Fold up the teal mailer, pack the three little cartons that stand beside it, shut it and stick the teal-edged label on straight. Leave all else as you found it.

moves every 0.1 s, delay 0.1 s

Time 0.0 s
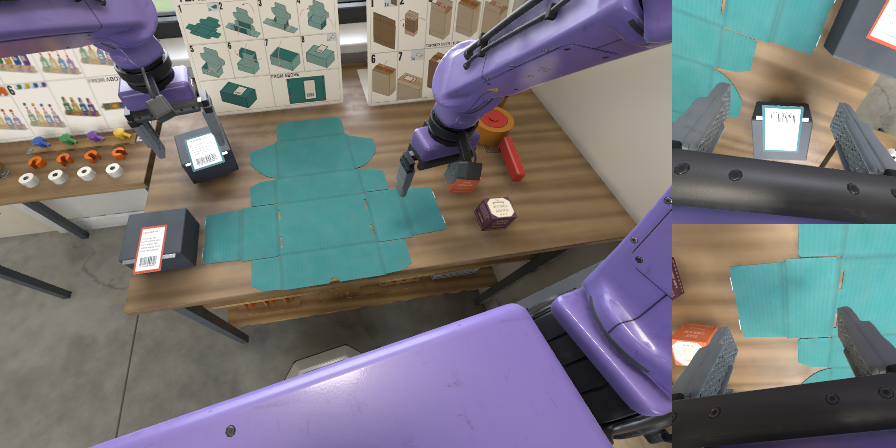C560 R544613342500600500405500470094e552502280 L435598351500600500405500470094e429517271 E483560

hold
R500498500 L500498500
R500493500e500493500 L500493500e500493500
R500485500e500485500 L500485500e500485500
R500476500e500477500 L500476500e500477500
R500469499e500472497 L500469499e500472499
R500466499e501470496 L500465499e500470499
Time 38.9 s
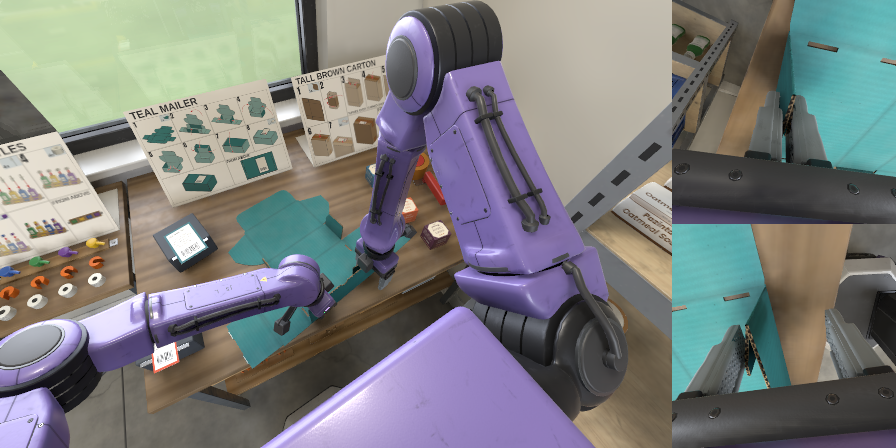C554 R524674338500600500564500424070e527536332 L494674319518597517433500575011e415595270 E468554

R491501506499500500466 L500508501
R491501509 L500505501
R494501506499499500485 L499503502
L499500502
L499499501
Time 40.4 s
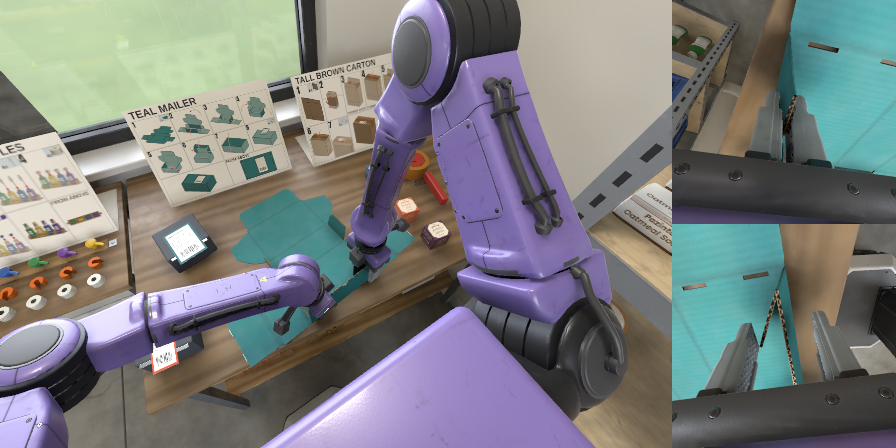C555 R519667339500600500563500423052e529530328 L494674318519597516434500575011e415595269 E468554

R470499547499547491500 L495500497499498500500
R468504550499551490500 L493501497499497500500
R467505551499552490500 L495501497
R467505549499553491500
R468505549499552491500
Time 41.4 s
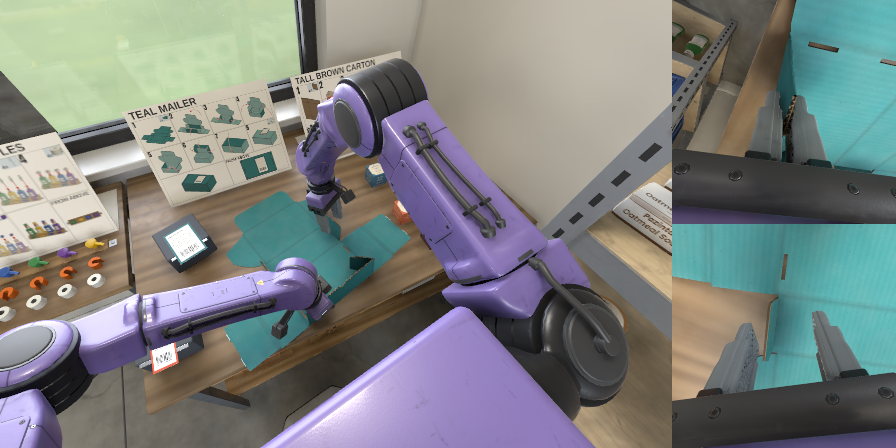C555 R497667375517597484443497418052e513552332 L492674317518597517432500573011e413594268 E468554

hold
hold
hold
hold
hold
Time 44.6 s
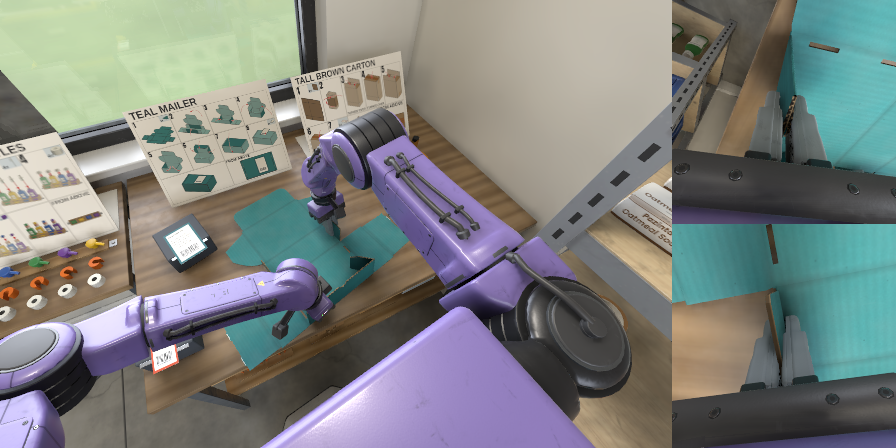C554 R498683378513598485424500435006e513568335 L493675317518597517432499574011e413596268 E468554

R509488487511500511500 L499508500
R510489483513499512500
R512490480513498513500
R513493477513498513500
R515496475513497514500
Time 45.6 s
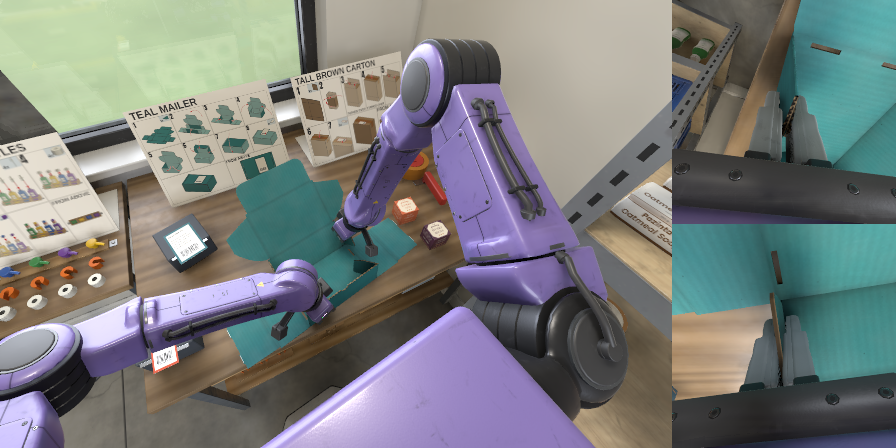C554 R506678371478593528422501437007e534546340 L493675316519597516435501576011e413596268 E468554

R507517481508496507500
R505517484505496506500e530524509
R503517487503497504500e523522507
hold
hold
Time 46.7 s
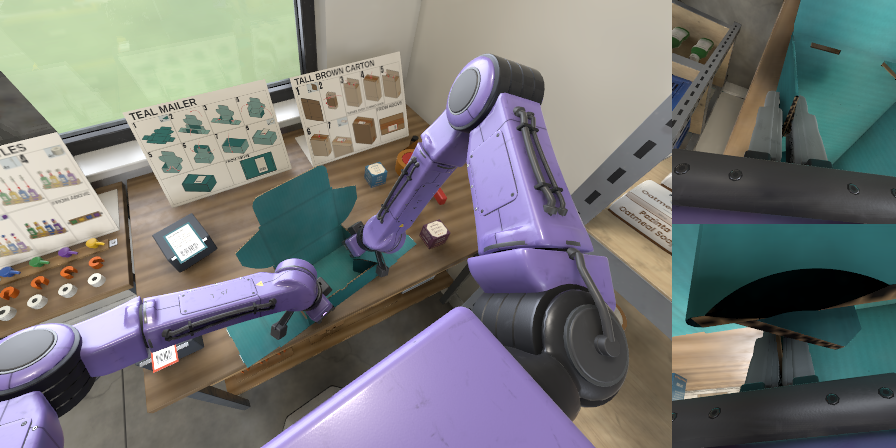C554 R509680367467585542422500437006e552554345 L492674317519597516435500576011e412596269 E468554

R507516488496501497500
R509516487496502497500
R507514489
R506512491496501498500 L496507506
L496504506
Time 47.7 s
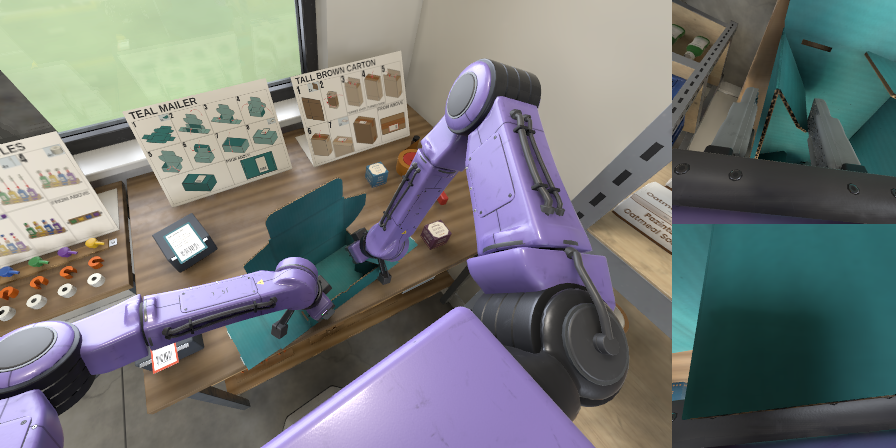C554 R512683363469585542420500440006e552555344 L493674317518597517433500574047e413595269 E468554

L480459491497486494460e469478487
L459475482494472489467e452487470
L442491475491461485500e439497452
L434500471489455482500e437502439
L432502469488453481500e440503429
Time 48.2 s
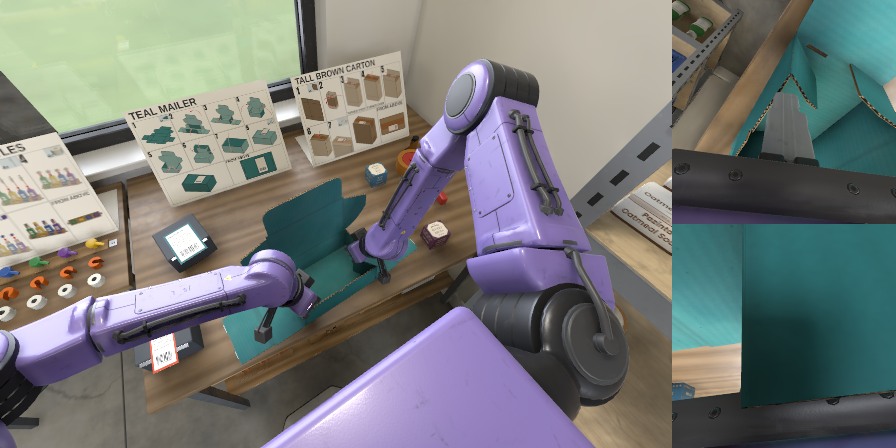C554 R512683363469585541420500440006e552555344 L483662313523596517418509557000e401589262 E468554

L432503469488453481500e446502422
L432503469488453481500e454500418
L432503470489453482500e463497416
L432503470489452482500e471494414
L434502471489454482500e480492416
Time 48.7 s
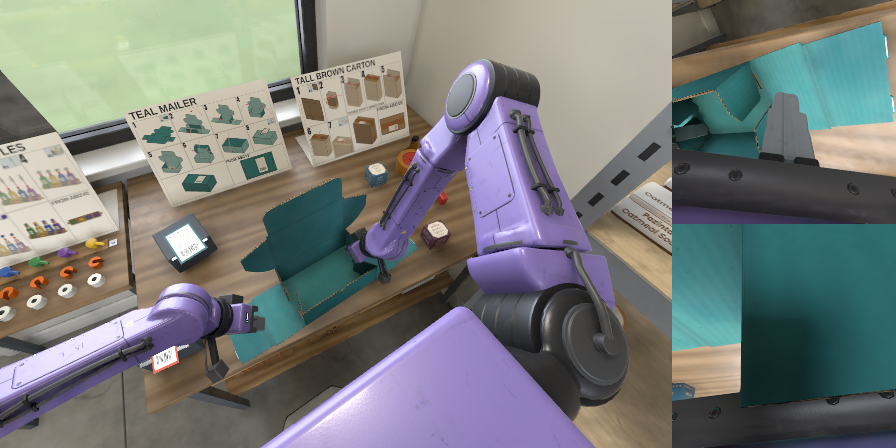C554 R512683363469586541420500440006e552555344 L457662301535591521407537496000e380589233 E468554

L444502476491461485500
L457502482493471488500
L474501490495482493500
hold
hold
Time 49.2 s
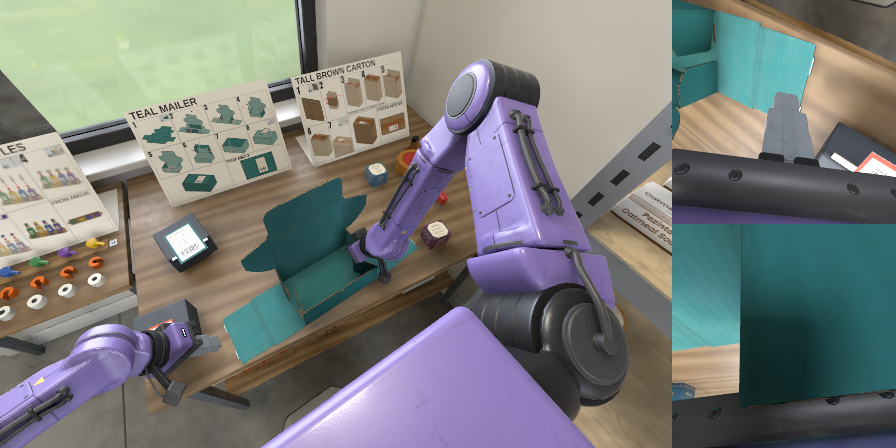C554 R512683363469586541420500440006e552555345 L437663292540587530429550450000e375586208 E468554

hold
L500501501
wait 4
L501501502
hold
hold
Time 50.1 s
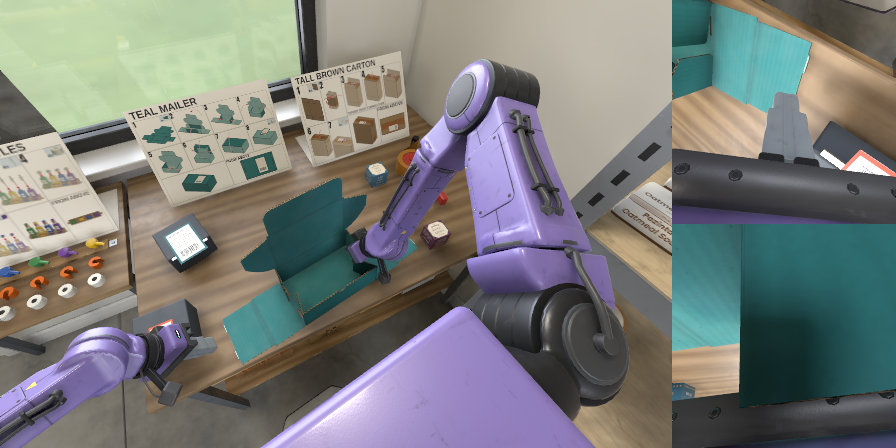C554 R512683363469586541420500440006e552555344 L435663291540587530431550447000e375586206 E468554

hold
L500500501
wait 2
R502507498496499502500 L498505503500501500500
R502507498494499505500 L496510504500502500500
R502507498492499507500 L495515506
R502507498491499509500 L495516507500503500500
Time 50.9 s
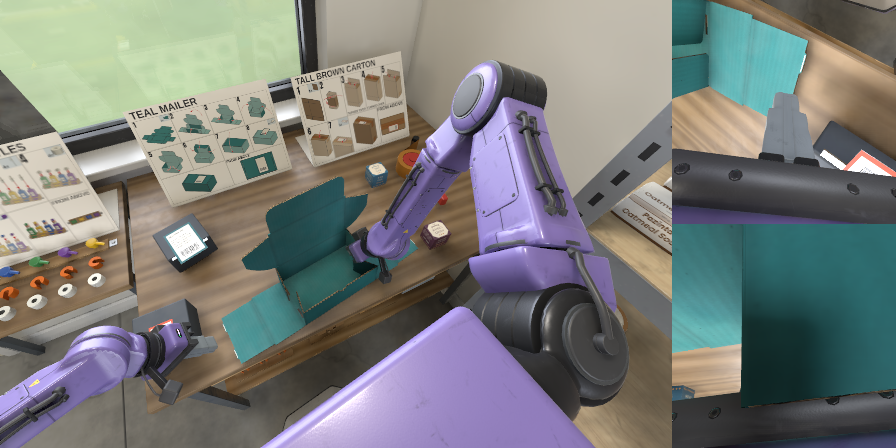C554 R512683363466585539420496440006e555556345 L435665292540587530431550448000e375586207 E468554

R502507498491499509500 L494517507
R502507498492500509500 L494517506500503500500
R502507498494500506500 L494514505
L497512505
L505512508501501499500
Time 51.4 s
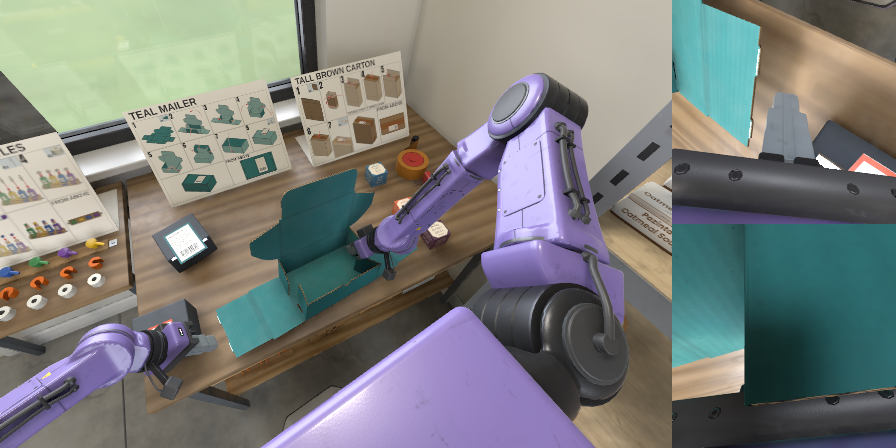C554 R512683363456584533422482440006e569560343 L432671294541586529429550450000e376588210 E468554

L514513512501501498500e504512515
L520510515502500497500e505514516
L521505515503500496500
R501507497499499497500 L516502512504500495500
R501507497501499494500 L511498509505500493500
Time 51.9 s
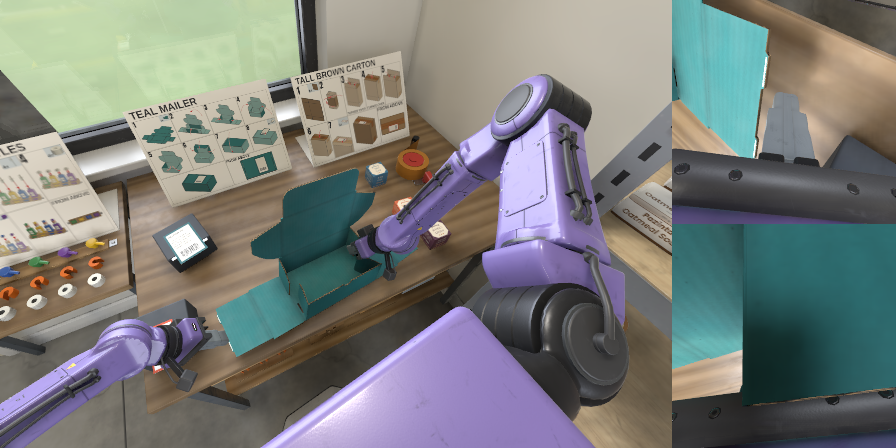C554 R512683363456584532422482441006e570560343 L438675299544584530431554452000e377592215 E468554

R501508497503499491500 L509491508506500491500
R501508497504500490500 L510483508508500489500
R500508497504500490500 L514475511508500488500
R501507497504499490500 L516471512508500489520
L516471512505500492500
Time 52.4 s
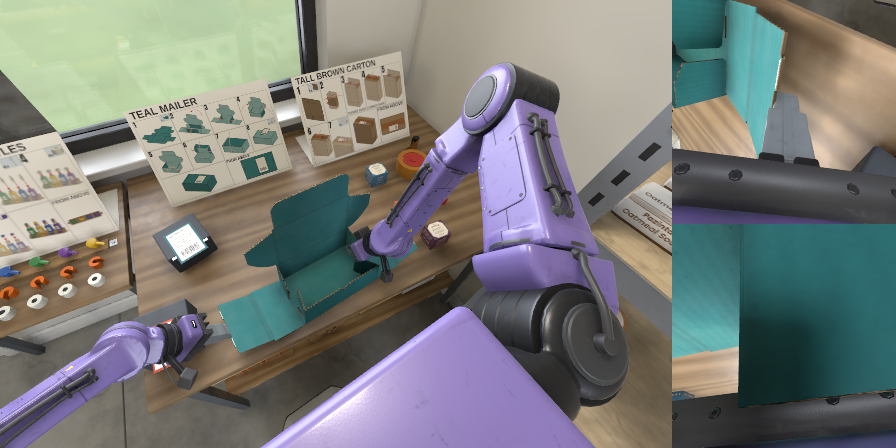C554 R512683363465585539420494440006e559557344 L442669302554575537438566457003e377594214 E468554

R502507498501499495500 L517473512503500495527
R502507498 L517477512e500497509
L519481513501500499524e501499512
L521486514500500500500e502501516
L522490515500500500524
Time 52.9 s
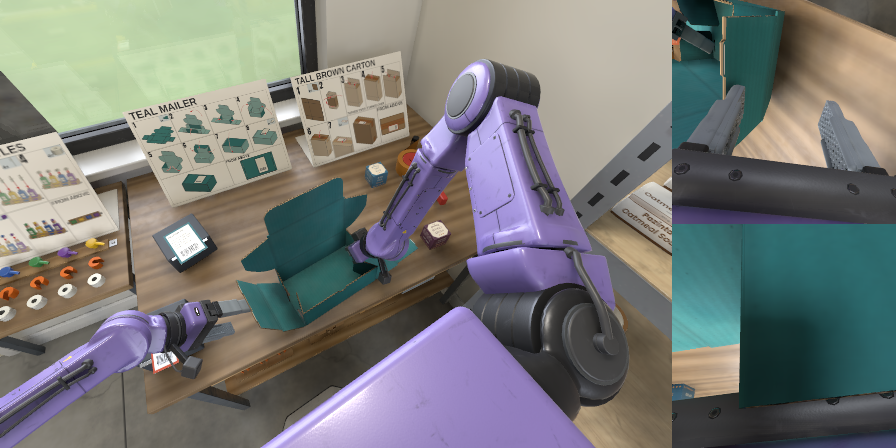C554 R512683363468586541420499440006e552555344 L449660306559570540442571460069e377592215 E468554

L524494517
L525498519
L529501521501500498500
L532502522502500497500e512512528
L531502521503500496500e512514524
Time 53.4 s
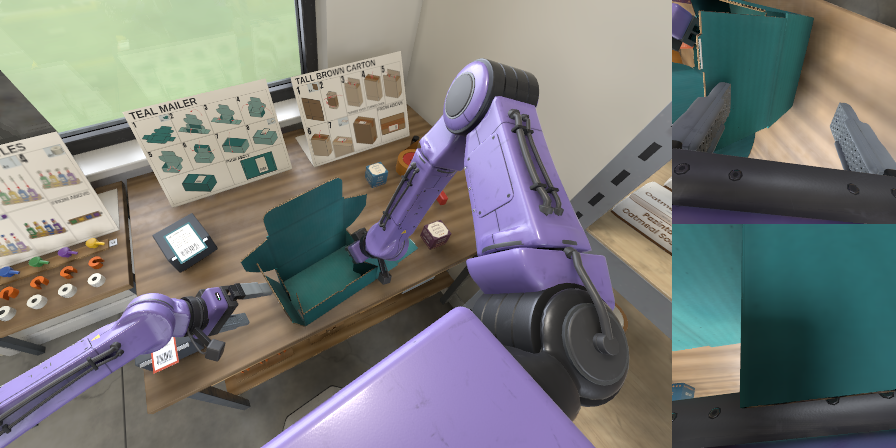C554 R512683363469586541420500440006e552555344 L458658313559570540443572460094e379593225 E468554

L529504520504500495500e512515520
L528510520503500496500e514517521
L529515520503500496491
L528517520501500498500
L525515517500500501489
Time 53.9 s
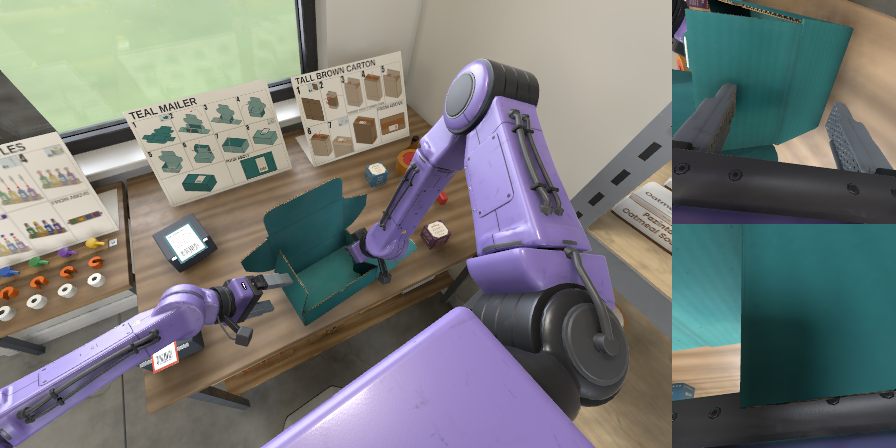C554 R512683363469586541420500440006e552555344 L471661321563564543447577464085e386601236 E468554

L520513514496500505500
L516510511494500510497
L511508508490500514500e515490531
L507508506488500518497
L504508504487500519500
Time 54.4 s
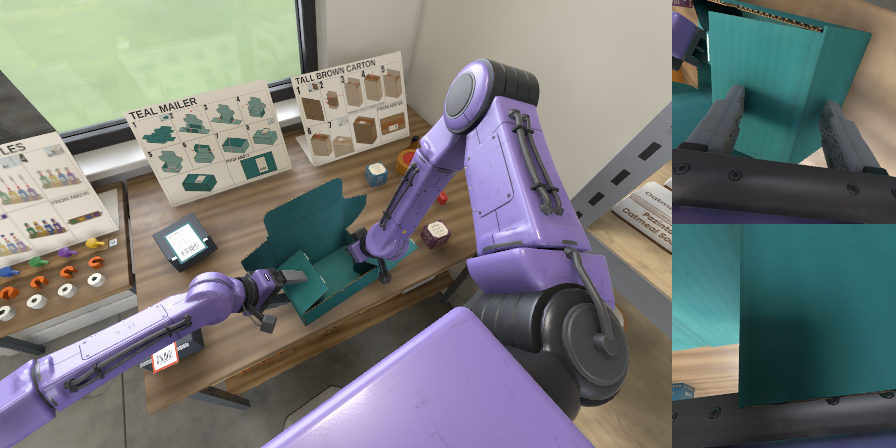C554 R512683363469586541420500440006e552555345 L477665325557572539440569459067e390600245 E468554

L502509503486500520496
L501509502486500521500
L501510502486500521494e527481535
L500510501486500522500e531484534
L500510502486500521495
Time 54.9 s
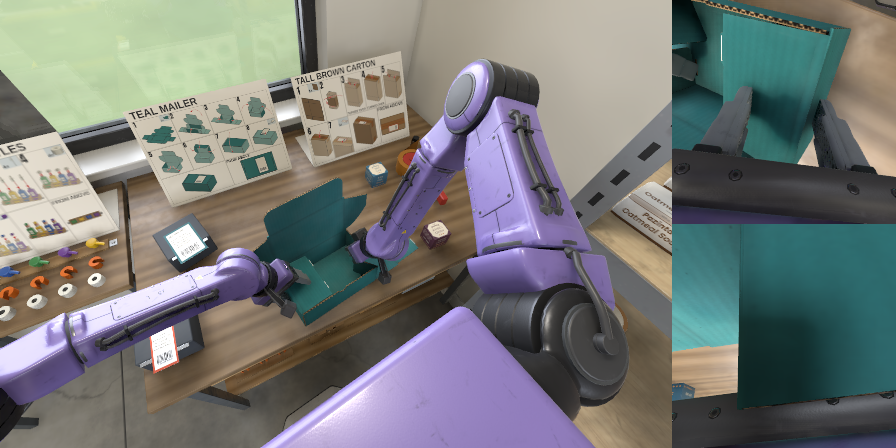C554 R512683363469585541420500440006e552555345 L477669326533592522424539448057e400592261 E468554

L499510501486500522500
L499510501486500521497
L498514500487500519500
L499517500489500516500
L499514500
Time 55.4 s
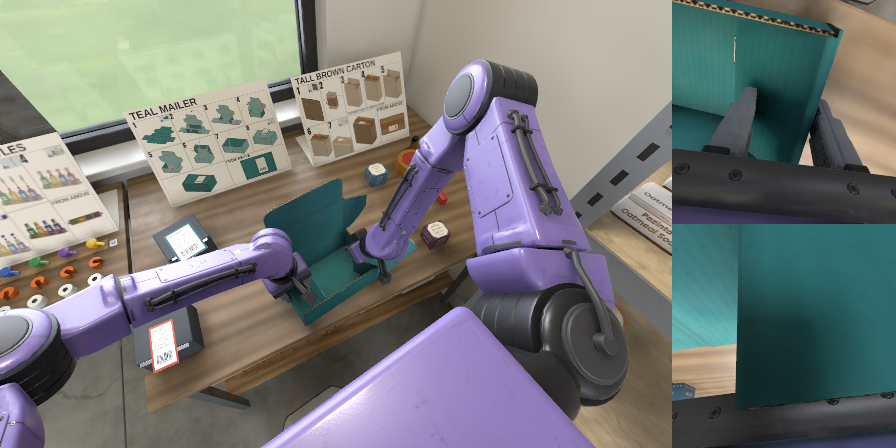C554 R512683363469585541420500440006e551555345 L477672325509599506418511443050e412587270 E468554

hold
L500504501499501502500
hold
hold
hold
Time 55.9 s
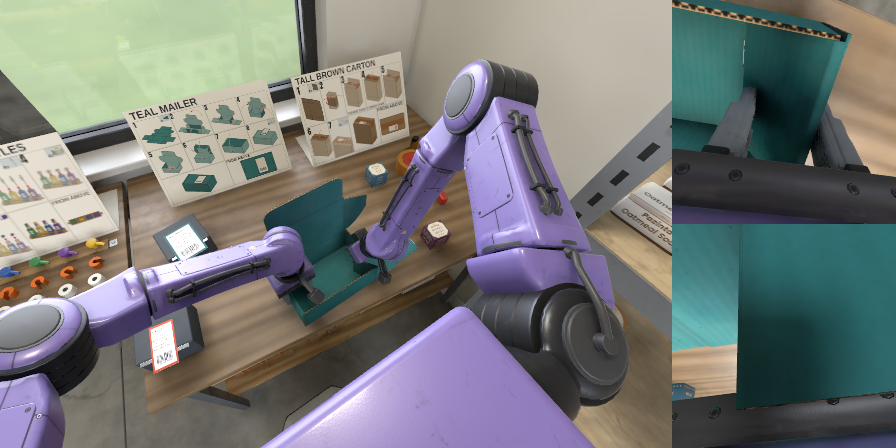C554 R512683363469585541420500440006e552555345 L477675325502600501418503443050e418587273 E468554

L499508501498500503495e506506501
L498513500496500506490e513509503
L497514499495500507490
L497513499495500507490
L497510498496500505490
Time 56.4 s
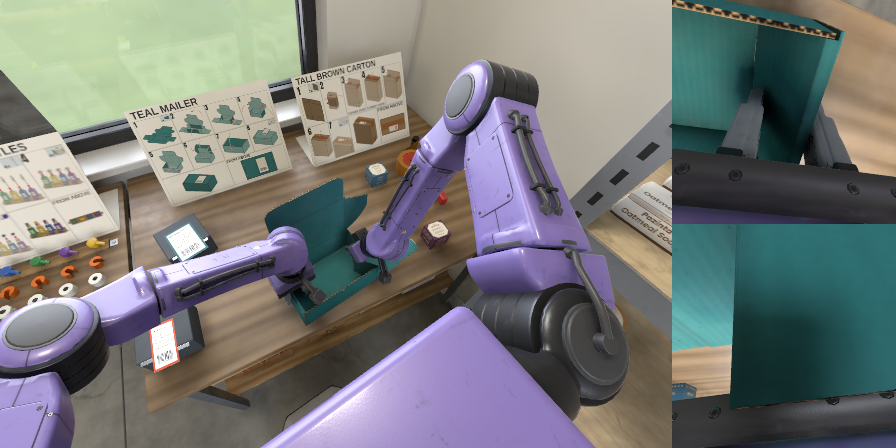C554 R513683364469586542419500441006e552556345 L475677325496600498418496443034e420589275 E468554

L497507498497500504490
L496505497498500501490
L494504497501500501490
L490504502510501508490
L486504508520502517490e503487504
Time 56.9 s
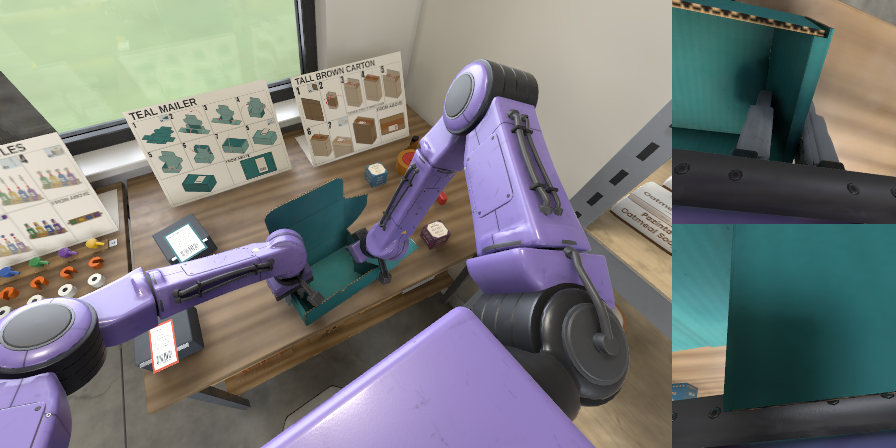C554 R512683363469585542420500440006e551555345 L474677324496600499418496443022e419588274 E468554

L482504515529502525490e514483509
L484504519532503527492e521487510
L487503516525502520493
L491504512516501513493
L493505508507500507493
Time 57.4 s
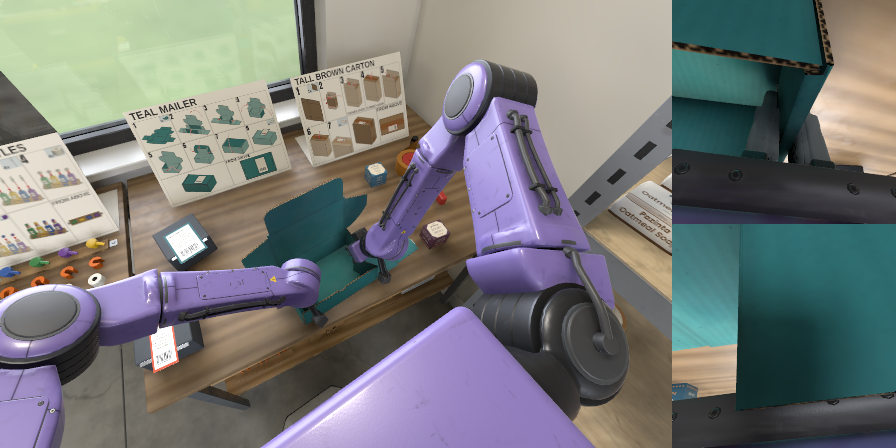C554 R512683364469585542420500441006e551556345 L469677328473590534417496444014e422583276 E468554

L493505506
L494504505
L494504505501499503510
L494504505500498504500
L498503503499499505500
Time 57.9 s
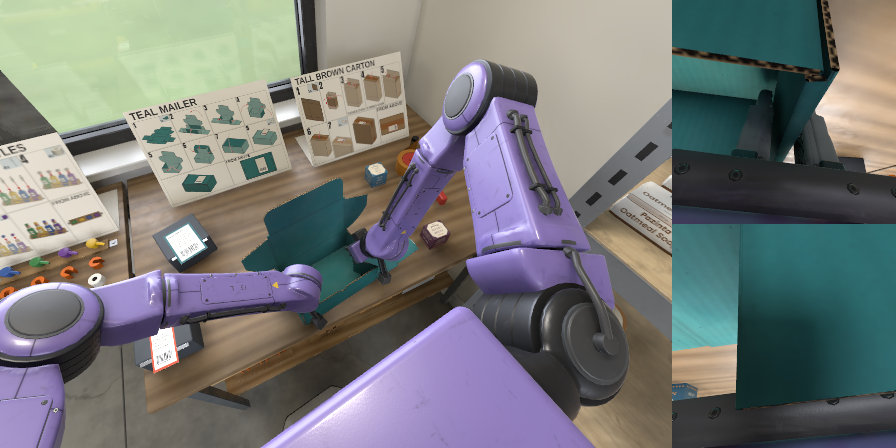C554 R512683363469586542420500440006e551555345 L468678329471589535417495444023e422582276 E468554

hold
hold
L499501500500500501491
hold
L499503501
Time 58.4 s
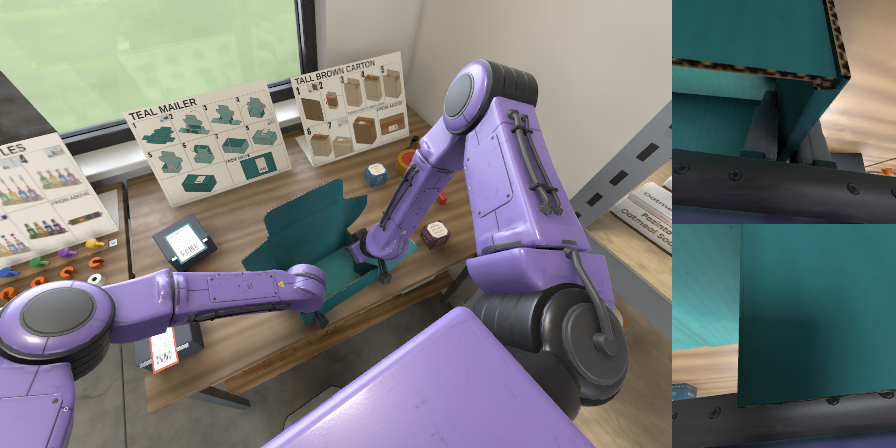C554 R512683363469586541420500440006e551555345 L468678329468588535418492444016e424583277 E468554

L499506501
L499510501
L499513501
L499515501
L499516501
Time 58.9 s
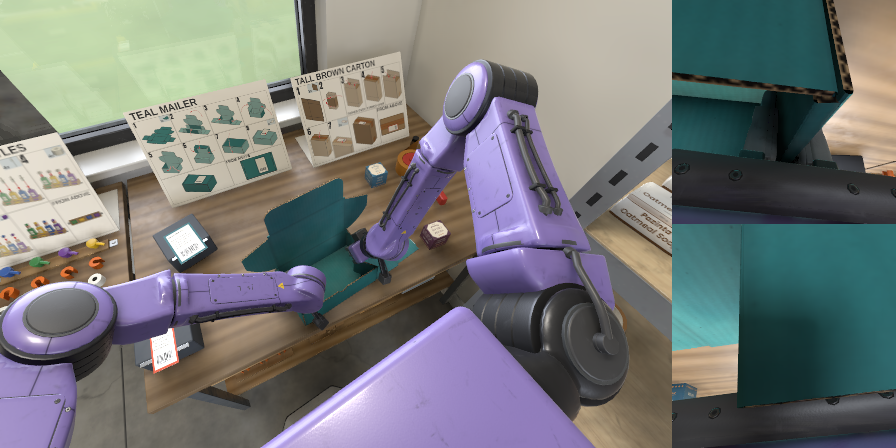C554 R512683363469586541420500440006e551556345 L468679329468588535418493444016e425583277 E468554

L499516501
L499516501500500499500
L499515501
L499514501500500500504
hold
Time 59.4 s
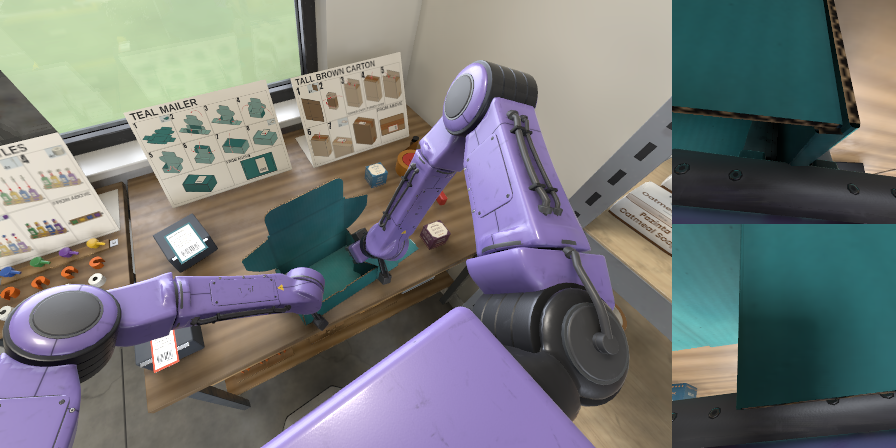C554 R512683364469586541420500440006e551556345 L468682329470589535418494443020e425585277 E468554

L498514502
hold
L498512502501500502500
L500501499498499496500e490502496
L502491496492499488500
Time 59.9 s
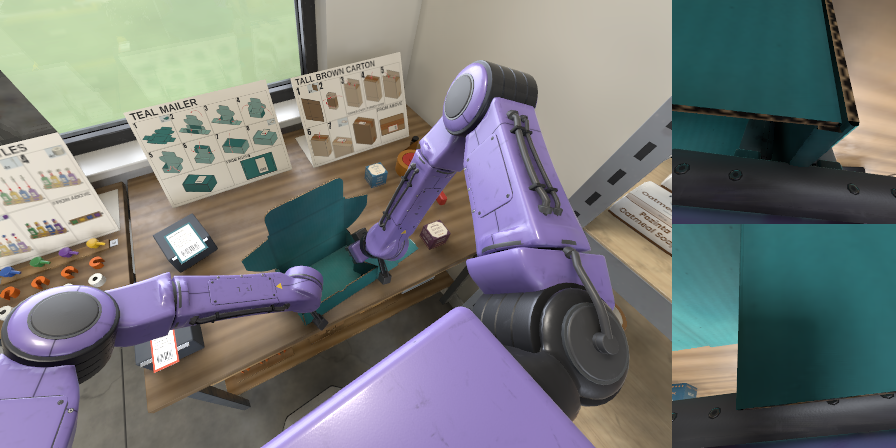C554 R512683363469585542420500440006e551556345 L469682329472590532417495444021e424585277 E468554

L506487490483498481500
L510486487475499478500e475501489
L510490488478500482500
L507495494486501488479
hold
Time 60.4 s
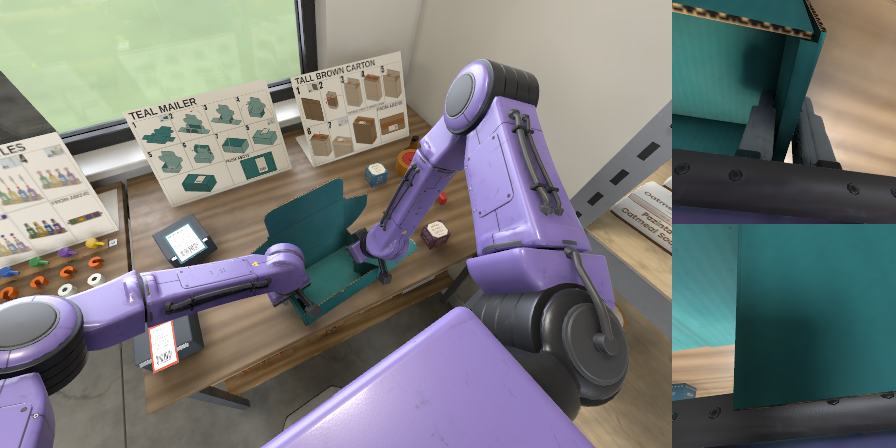C554 R512683363469586541420500440006e552555345 L471678324493599510418500443020e417585273 E468554

L501500500498500498500
hold
hold
hold
hold
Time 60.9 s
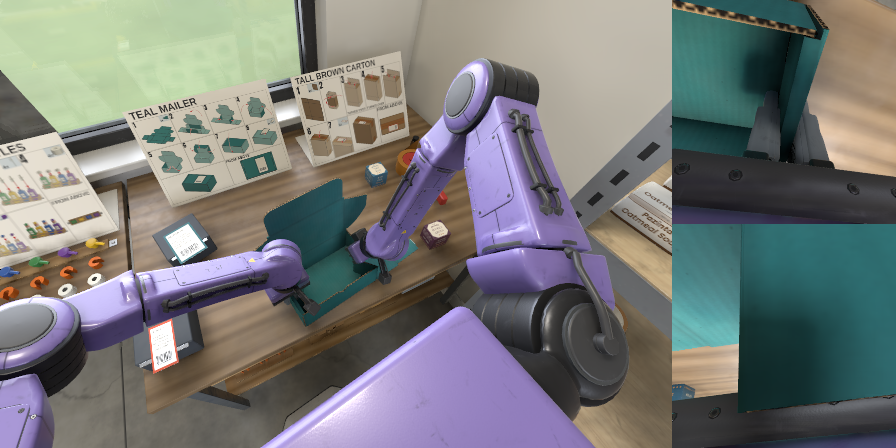C554 R512683363469586541420500440006e552555345 L472678324495599508418500443013e416586273 E468554

hold
R501505499499500499540
R501500499499500499540
R503485502500500499540
R503471502500500499500
R501469501
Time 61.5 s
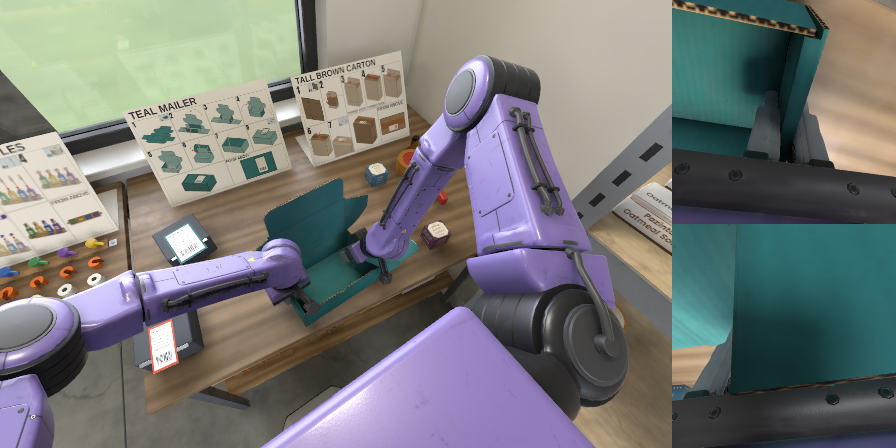C555 R512681362469586540420499440066e551554343 L472678323495600507417500444013e416586272 E468554

R500479499
hold
hold
hold
hold
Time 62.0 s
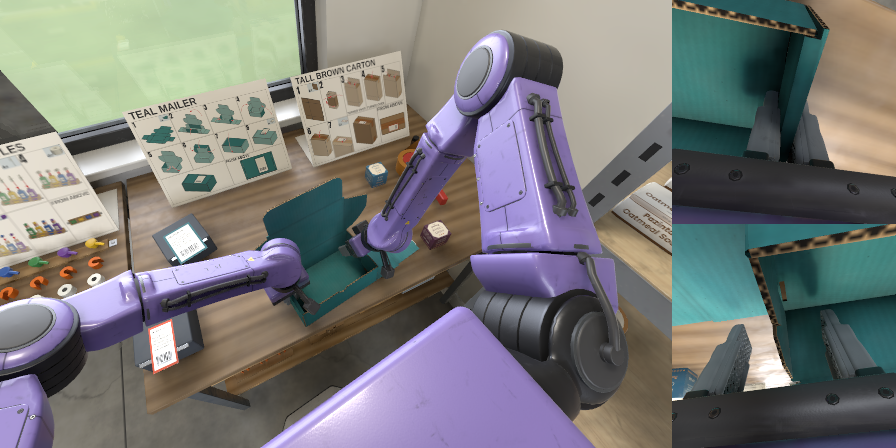C555 R513675362470587540420500440066e552546341 L472678323496600507418500443013e416586272 E468554

R500487500
R499473500
R499461500
R500460503498499500460 L498501498500499500500
R503474517489494500460 L489500490500493500500
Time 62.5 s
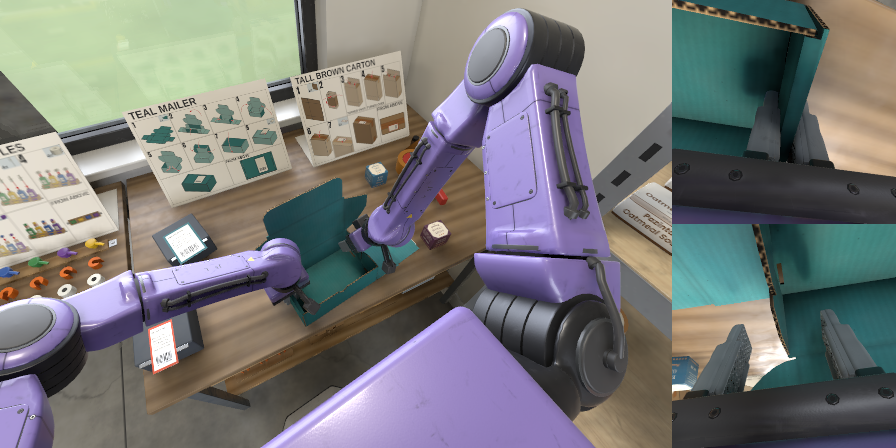C555 R512667362469586540420500439066e552540338 L472678324495600507418500443013e416586272 E468554

R506489533478488500460 L479500480500485500500
R510502547469482500473 L471500472499479500500e471488486
R513506554465479499500 L467500469499476500500e467489482
R515506553465479499500 L471500472499479500500
R516504548467481499500 L478499478499484500500
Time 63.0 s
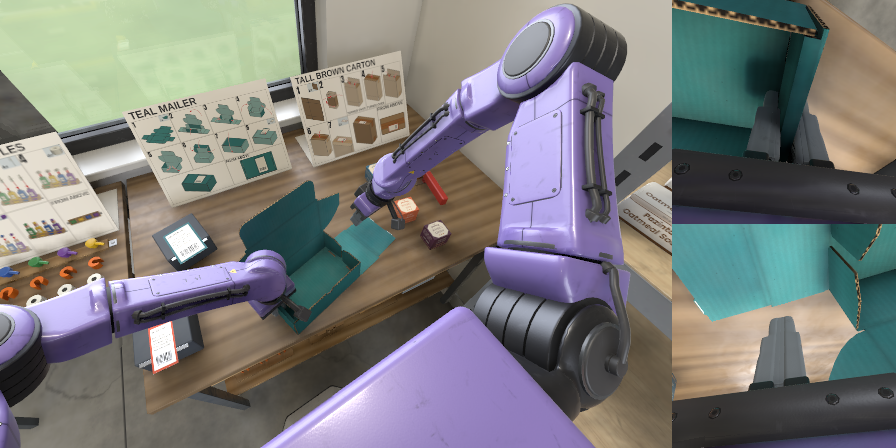C555 R514664376466594505433479429000e562539337 L463678315494600506432500427013e409583269 E468554

R514502543470483500500 L484499484500489500500
R513501537475485500500 L490500490500493500500
R511501531479487500500 L495501495
R508501520486491500500 L498502498
hold
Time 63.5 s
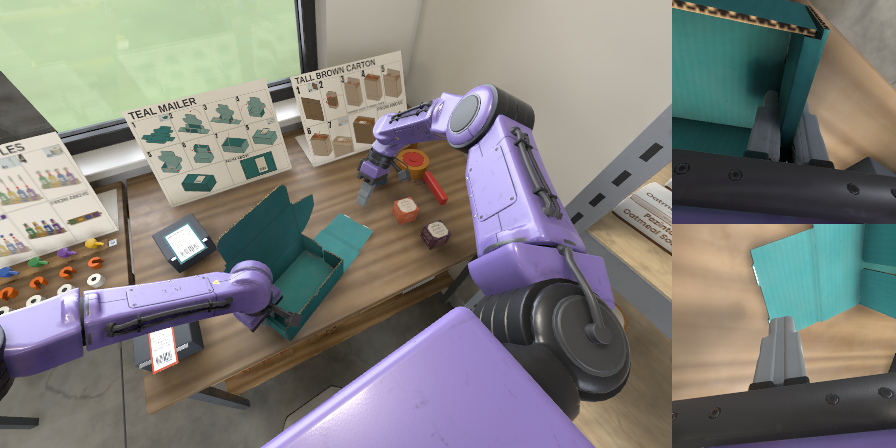C555 R519665392470588464447453429000e556565345 L458678310493600505442500419013e403580265 E468554

hold
hold
hold
hold
R500505501 L499501499502500498500
R500510500 L499501498505500496500
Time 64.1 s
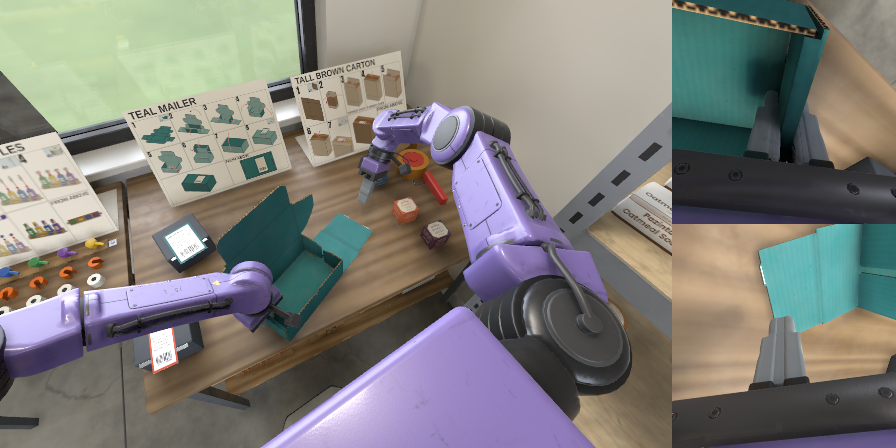C555 R520665393471586459450450430000e552573346 L458678310493600506442500419013e403580265 E468554

R500514500 L498501498507500494500
R500516500 L498501498508500493500
R500516500 L498501497508500493500
R500516500 L499501497508500493500
R500514500
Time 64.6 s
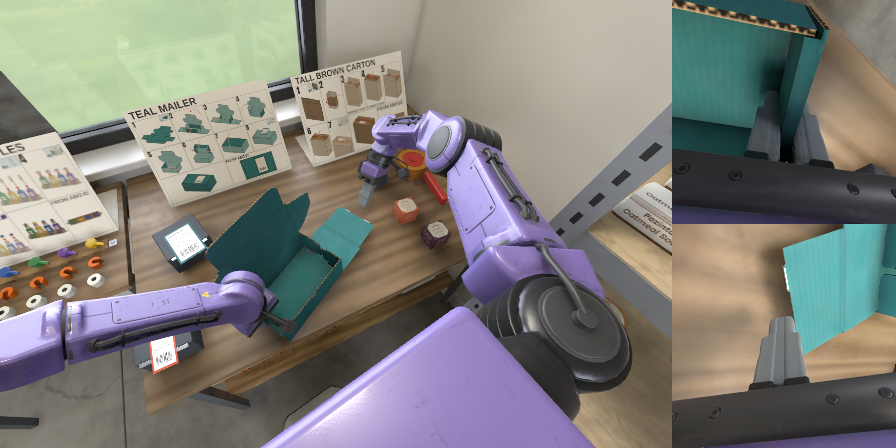C554 R520670393471586459450450430000e551578346 L457678309499599514442511419013e398580261 E468554

R498511498
R494511492500500501500
R489513485499500501500
R486511480497500502500
R485505480496500503500
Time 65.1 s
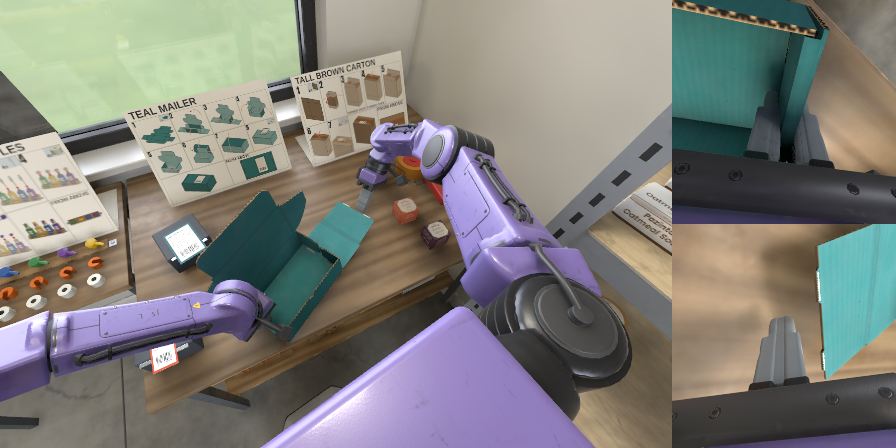C555 R519675391470586459450449430000e550581346 L457678309502598519442517420013e396581259 E468554

R488498484494501504500 L501501500497500500500
R492491489493500505500 L501501501494500502500e508502507
R494485491491500507500 L502501502492499504500
R493479491489500508500 L502501502491499505500
R491474488488500509500 L502501503491499505500
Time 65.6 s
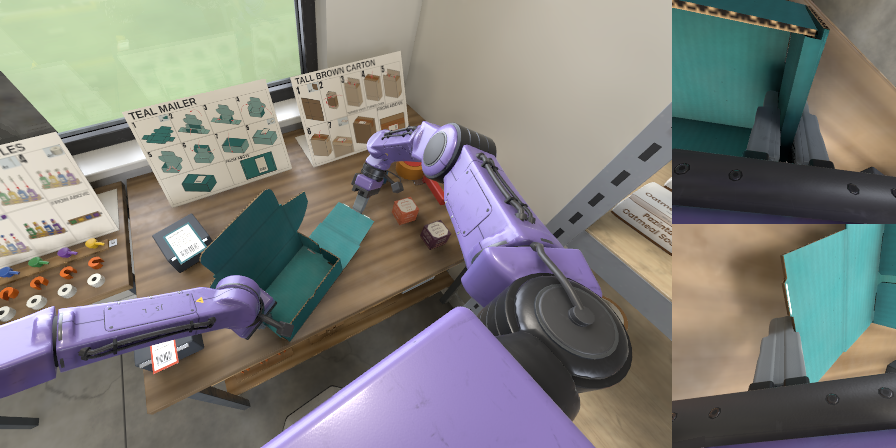C554 R514674386466581453453442434000e550581346 L457678309500599515442512419013e397581261 E468554

R489471485489500508520 L502501502492500505500
R489470484492500506500 L502501502494500504500
R488472483495500503540 L501501501496500502500
R488476483498500501525
R487480482499500501530
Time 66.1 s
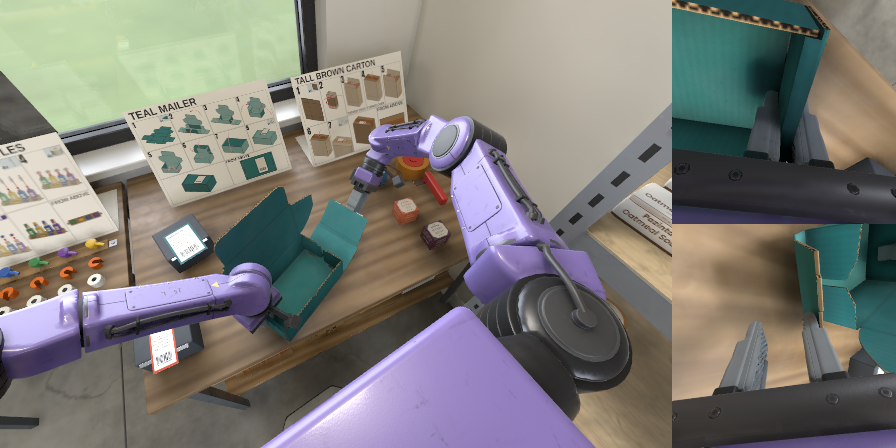C555 R511664380459571443458430442040e554577346 L458678310493600506442501418013e403580265 E468554

R486485480
R485489479500500500524
R483495477
R482498475
R479500471498499501500
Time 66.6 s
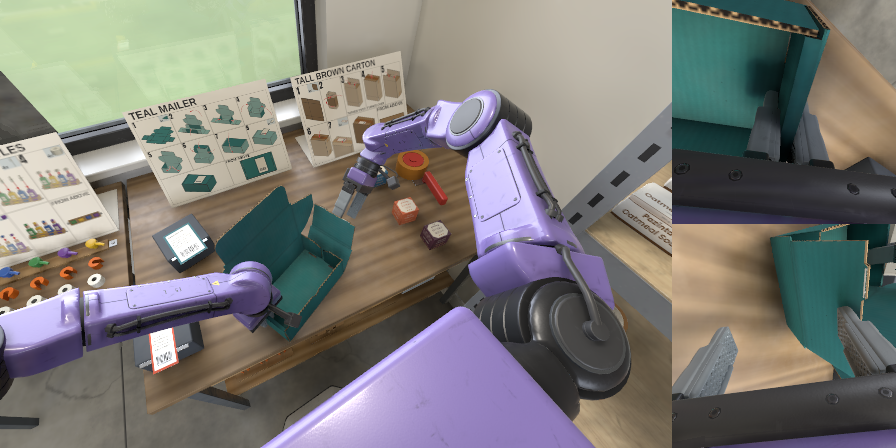C555 R505658373458571443458429443094e557566346 L458678310493600505442500419013e403580265 E468554

R477500469496499503500
R478502470495500504500
R479504473495500504500
R480509473496500503500
R479515472496500502490
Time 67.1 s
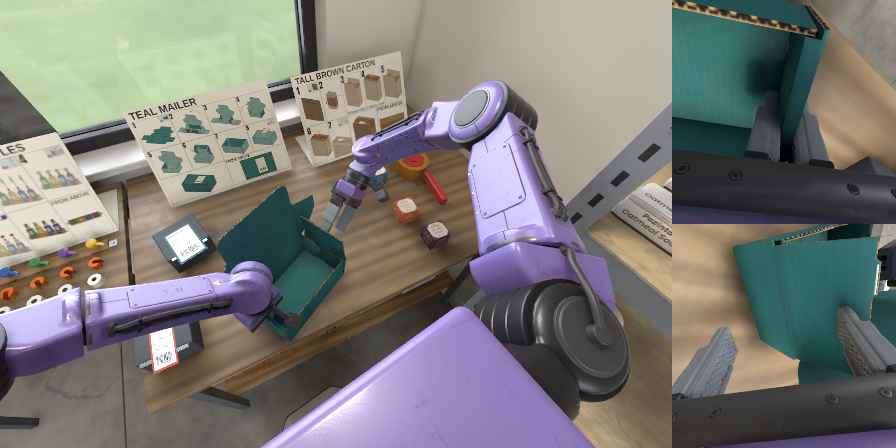C554 R497659362456567440461426446094e557564345 L458678310493600505442500419013e403580266 E468554

R480517472498500501500
R483516475500500500484
R486512480505500497500
R489509485509500493500
R492508489514500490500
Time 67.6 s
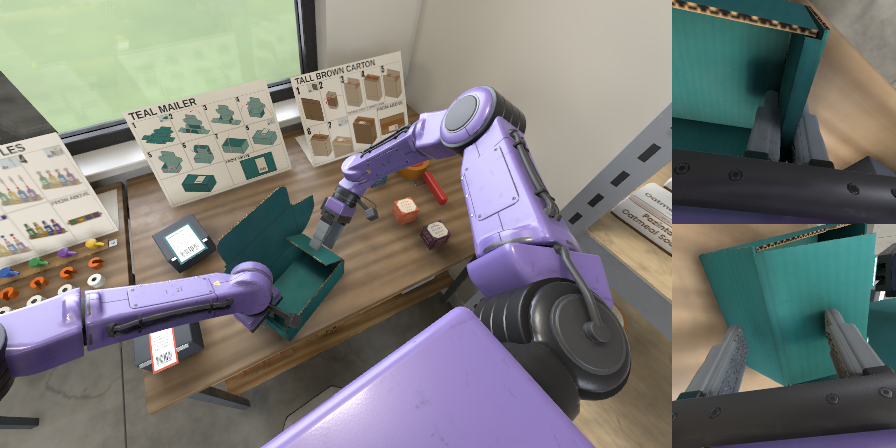C555 R490664352456565438462424447073e554566346 L458678310492600505441500419013e403580265 E468554

R494507493517500487494
R497508496519500486500
R498508498520500486496
R499509499520500486500
R499508499520500486495
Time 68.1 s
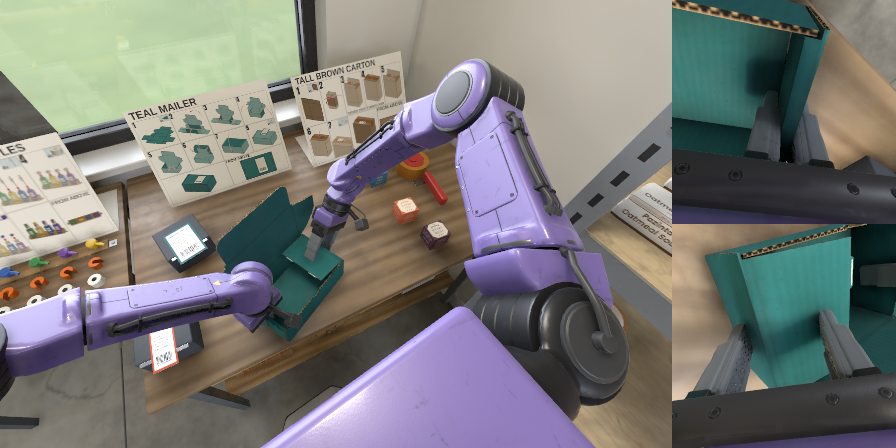C555 R488667349467583454451444433063e547555344 L457678310492600505442500419013e403580266 E468554

R500509500520500485500
R500508500519500486500
R500506501514500490500
R500504501508500494500
hold
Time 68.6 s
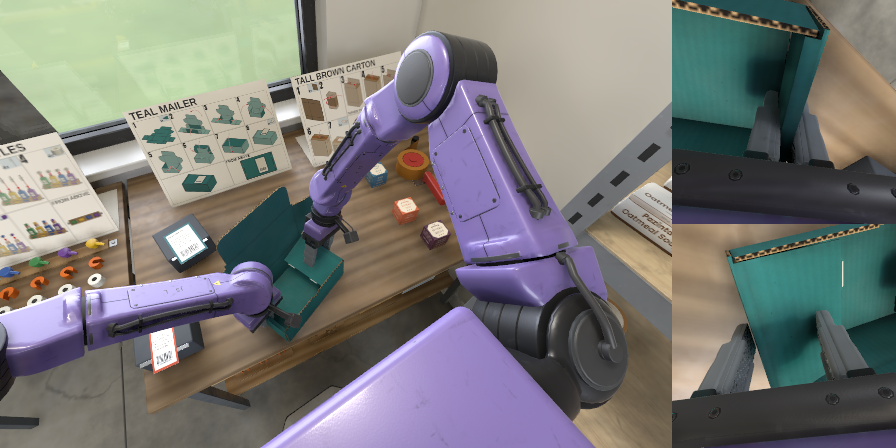C554 R488670349484596478444472422058e531544338 L458678310492600505442500419013e403580266 E468554

hold
hold
hold
R501503501507500495494
R501506502513500491492
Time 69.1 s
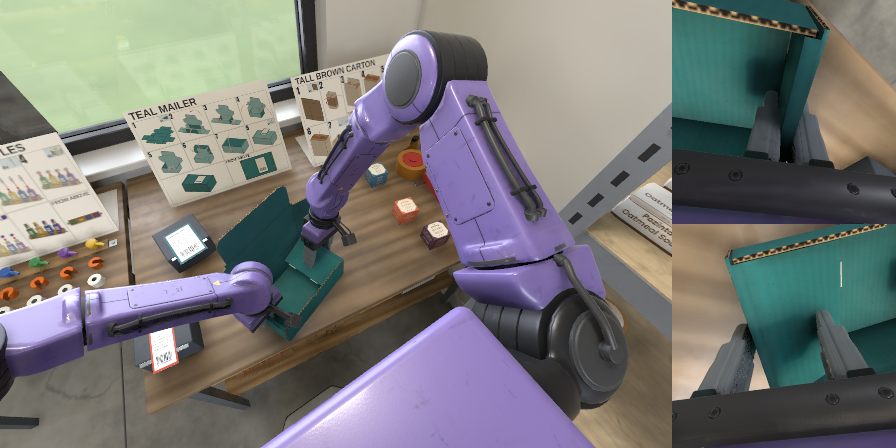C554 R488670349486597480443475422058e528543336 L458678310493600505442500419013e403580266 E468554

R501512502516500488500
R501516501515500489500
R501519502513500491495
R501521502510500492486
R502518503509500493500 L502500501
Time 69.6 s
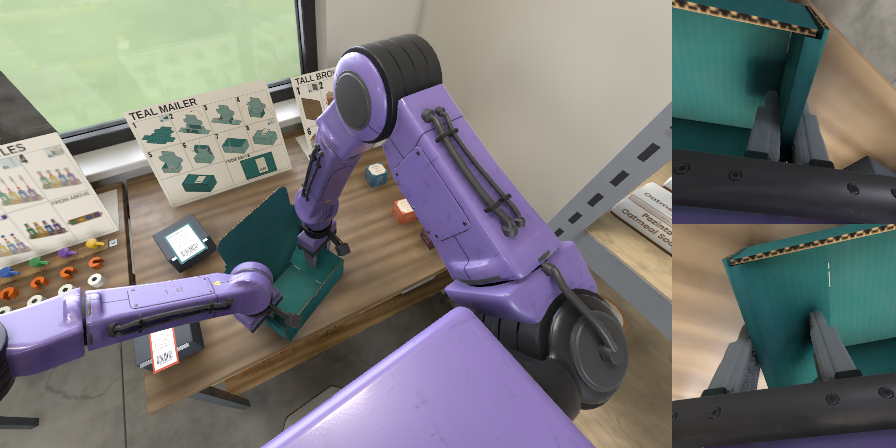C554 R489674350498600497441497419047e513542328 L458678310492600506442500419013e403580266 E468554

R501515502507500495486
R502510503505500496500
R502509501503500497490
R503509503501500498490
R504508506502500501490
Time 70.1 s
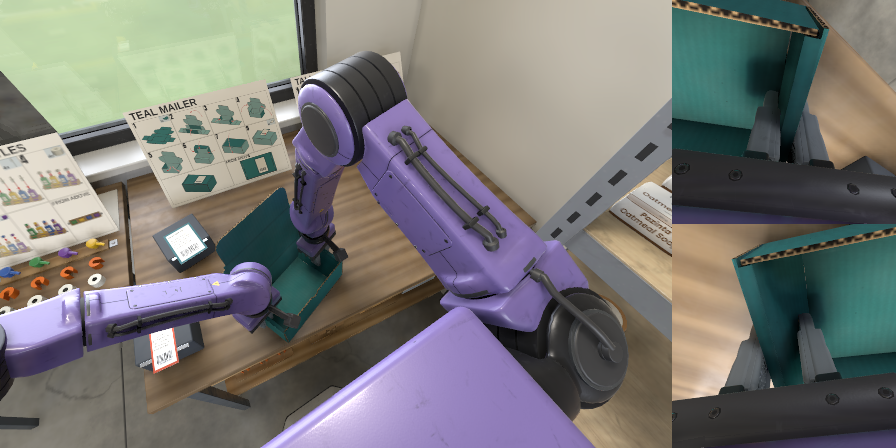C554 R490677353504600506442507419028e505544323 L457678310492600505442500419013e403580266 E468554

R499509510509499510490
R493509515517499520490
R487509519525499529490
R484508520529499532490
R487507515523499525491
